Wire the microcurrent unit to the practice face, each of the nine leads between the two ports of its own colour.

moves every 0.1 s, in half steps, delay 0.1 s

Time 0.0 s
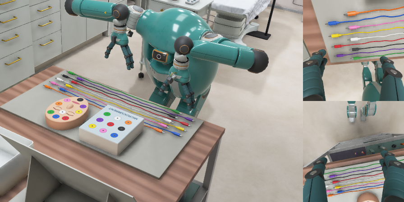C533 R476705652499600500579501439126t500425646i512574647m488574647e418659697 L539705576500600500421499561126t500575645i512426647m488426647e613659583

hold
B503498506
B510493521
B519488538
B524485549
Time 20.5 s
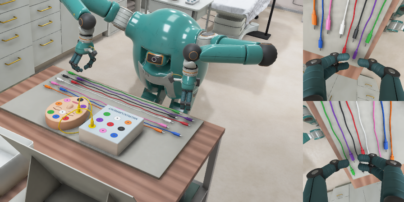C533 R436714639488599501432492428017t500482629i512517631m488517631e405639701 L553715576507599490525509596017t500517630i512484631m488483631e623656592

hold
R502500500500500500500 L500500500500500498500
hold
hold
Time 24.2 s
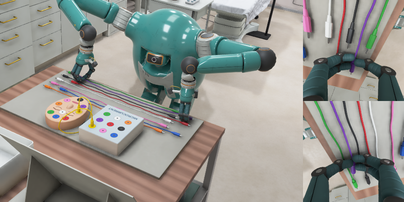C533 R436724640491599496431490428000t500491629i512506629m488510631e403643704 L552725577501600492528507596001t500510629i512495629m488488630e626659593

R504422486474506481500 L485422494511494531500
R500418478472506481500 L475410487510494533500
R500420468472506481500 L466406480510494535500
R499426460472504481500e502500536 L455410469510494535500
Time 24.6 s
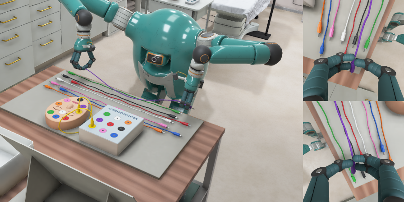C533 R437710636502598478427487433001t500490629i512506629m488510631e402644715 L548710575481598498522507597001t500510629i512495630m488488630e631656598

R497432453472504483500 L446420462508494535500e487490492
R494440445470504483500 L439430455506494535500e479490486
R491448437470504481500 L432440446504492535500
R490458430470504481500t500507495m500491496 L426452441502494536500t500490494i500508496m500509496
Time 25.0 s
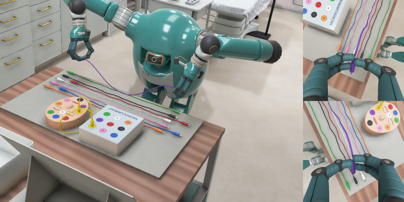C533 R436693624516588455422483440001t500490629i512506629m488510631e402644720 L534690566453588502515506599001t500510629i512495630m488488630e627654596

R488466424470504483500t500507496m500492497 L422462441502494536500
R491470422470504483500 L418468442500492536500t500488493i500509495m500510495
R495474421470506481500m500491496 L414472444500492536500t500487491i500510494m500511494
R501478422472504481500t500509494i500496497m500490495 L409478451500490534500t500486490i500511493m500512493e455512471
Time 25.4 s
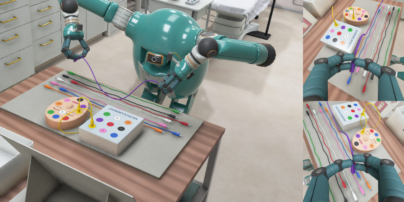C533 R435686609524575439418482445001t500490630i512506629m488510631e402645717 L519682554434575500509507599001t500510629i512495630m488488630e620656591

R507482420472504481500t500511493i500495497m500489494 L404482457500488534500e453510473
R515490421470504481500t500512492i500493496m500488493 L401488469502488534500
R523498420470504479500t500513491m500486493e501502452 L396496476502488536500
R533510425472504479500t500514490i500492495m500485492e502506446 L395510488502486534500
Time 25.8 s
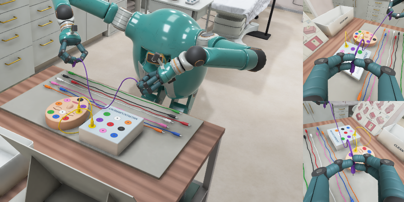C533 R437682589533554422414483452000t500491630i512505629m488510631e402646706 L495677544415553495498507600000t500509629i512495630m488488630e607661583

R538522430472506479500i500492495 L396522496504484533500
R535544440472506479500t500515490 L403544499506484533500
R528560449472504479500i500492495 L416564499506484533500
R518564464472504479500 L442570499506482533500
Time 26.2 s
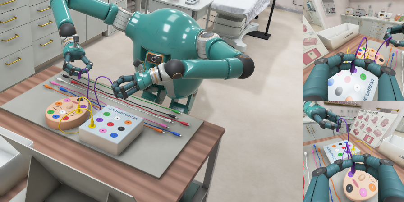C533 R445688574537531412410489458000t500491630i512505629m488510632e403649692 L473683542406531486486501599000t500509629i512495630m488488630e596668578

R511564477472504479500t500514490 L463566504507484531500
R505550491478504483500t500510493i500495497m500488494 L481550504505488525500t500488492i500509494m500511495
R502534496485502488500t500507495i500497498m500490495 L492534501504490517500t500490494i500507496m500509496
R502516498491500493500 L500516498
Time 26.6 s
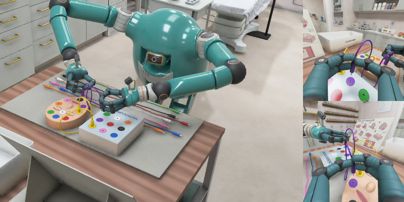C533 R447700570537512408408494462000t500491630i512505630m488510632e402657685 L466695543403514478477494597000t500509629i512495630m488488630e592669577

hold
Rt500508495
hold
hold
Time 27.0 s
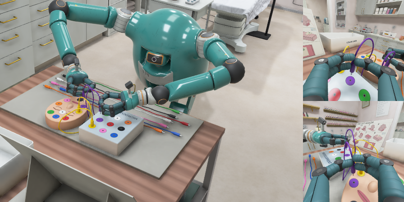C533 R448701569538507408408495462000t500491630i512506630m488510632e402660684 L466697542404511475474492596001t500510629i512495630m488488630e591668577

hold
hold
hold
hold
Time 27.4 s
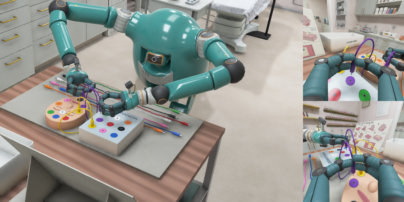C533 R448701569538507408408495462000t500491630i512506630m488510632e402660684 L466697542404511475474492596001t500510629i512495630m488488630e591668577

R500502500 L498502500
R498510500502500500500 L498510500502500502500
R498518500504500502500 L498520500
R498522500506502503500 L498526498
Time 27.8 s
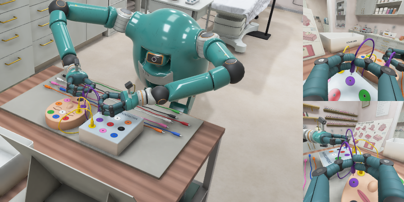C533 R447703569538508408408496462000t500491630i512506630m488510632e402661684 L465698542404510475475491596001t500510629i512495630m488488630e590671577

R498522500506502503500 L498524498502498500500
R500520500 L500522500
R500520500 L500520502
R500520500 L500520500
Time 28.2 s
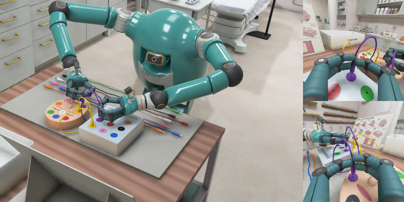C533 R447707569537511408407495463000t500491630i512506630m488510632e402661683 L465703542404510475474490596001t500510629i512495630m488488630e590673576

R500516500 L500514500
R500514500t500509494m500490495 L500512500t500489493i500508495
Rt500510493i500495496m500489494 Lt500488492i500509494m500511495
Rt500511492i500494496m500488493 Lt500486491i500510494m500512494
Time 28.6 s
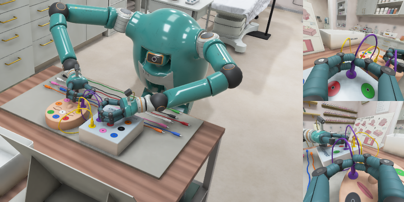C533 R447709569537510408407495463000t500491630i512506630m488510632e402663682 L465705542404510475474490596001t500510630i512495630m488488630e589674576

Rt500513491i500493495m500486493 Lt500486490i500511493
Rt500515489i500491494m500485491 L500512498
R498518502m500484491 L500518498
R498526502i500491494 L500524500
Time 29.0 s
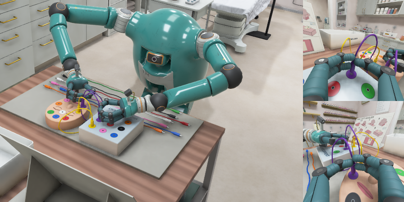C533 R448709569537510408407495463000t500491630i512505630m488510632e402663682 L465705542404509475474490596000t500509630i512496630m488489630e589675576

R498532500 L500532500
R498540500 L500540500
R496548502500500500500 L502546498502502502500
R496552504500500498500 L502552496502502502500
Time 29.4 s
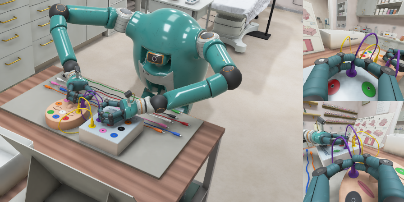C533 R448710569537509407407494463000t500491630i512505630m488510632e402665681 L465706543404508474474491596000t500510630i512496630m488488630e589677576

R496550500510500501500 L498550498503500492500
R498548498520498504500 L494546497506500483500
R495506493498500498500 L497506494502500502500
hold
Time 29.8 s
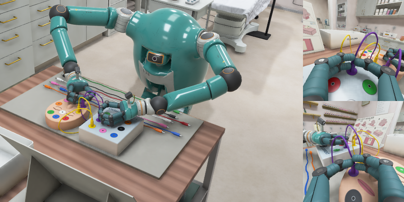C533 R448711569537510408407494462000t500491630i512505630m488510632e402667681 L465707542404509475474491596000t500509629i512496630m488488631e589679576

R496506496
R498506498
hold
R498506498502500500500
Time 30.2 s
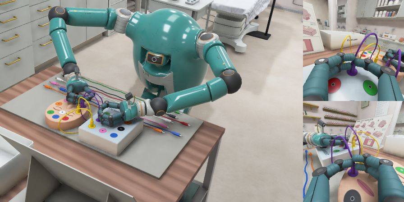C533 R447711569537506407407494463000t500491630i512505630m488509632e402667681 L465707542403505475474490596000t500509629i512496630m488489630e590680576

R498506500508500503500t500509493i500497497m500491494 L498508498501500494500t500492494i500504496m500507496
R498506502512500503500t500498497i500506499m500500497 L498508500503502490500t500501498i500494499m500500499
R498506502510498503500t500492499i500511501m500507499 L498508500503502492500t500508501i500488501m500495501
Rt500491500i500511502m500508500 Lt500508501i500488501m500495501
